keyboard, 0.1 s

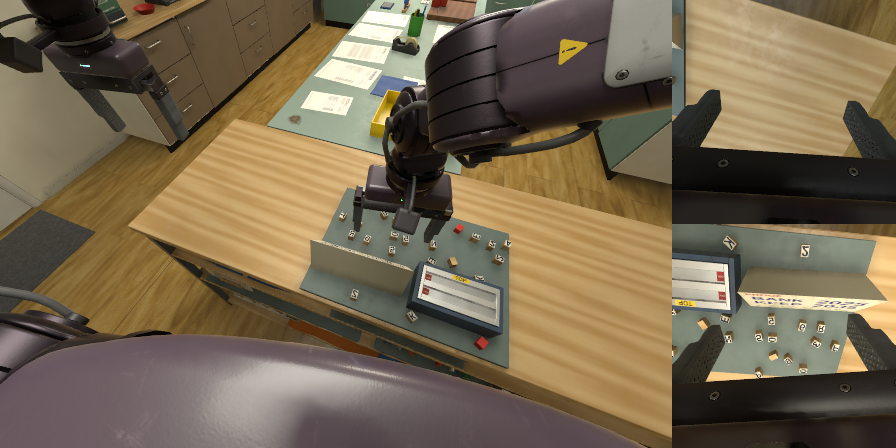R 99 367 234, 0 100 0, -98 1 19, 110. L -317 265 373, 0 100 0, -98 0 19, 110. Base. Camera 661, 0 83 55, 100 0 0

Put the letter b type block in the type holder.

B 3 10 0.1
